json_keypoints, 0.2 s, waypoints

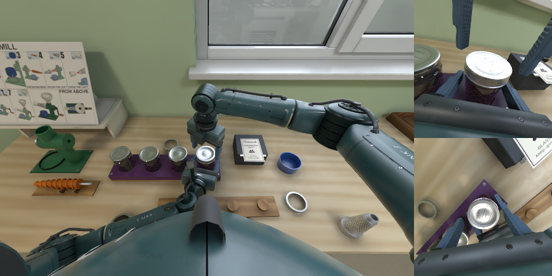R 457 4 128, 1 1 -100, -54 -84 -1, 84. L 458 3 62, 93 -22 -29, -23 -97 -1, 82. Base. Head 0 47. Camera 109 0 562, 68 0 -73, 0 -100 0
{"right": {"points": [456.0, 3.7, 248.3, 484.7, 48.0, 128.8, 428.6, -39.1, 127.9]}, "left": {"points": [346.5, 29.6, 96.5, 446.4, -46.4, 61.3, 470.1, 52.4, 61.9]}, "base": [0.0, 0.0, 0.000], "head": [0.000, 0.819]}

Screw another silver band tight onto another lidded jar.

{"right": {"points": [451.3, -8.0, 264.1, 479.3, 41.5, 146.4, 436.8, -53.0, 142.2]}, "left": {"points": [345.5, 29.6, 96.5, 445.3, -46.4, 61.3, 469.1, 52.4, 61.9]}, "base": [0.1, 0.0, 0.000], "head": [0.002, 0.818]}
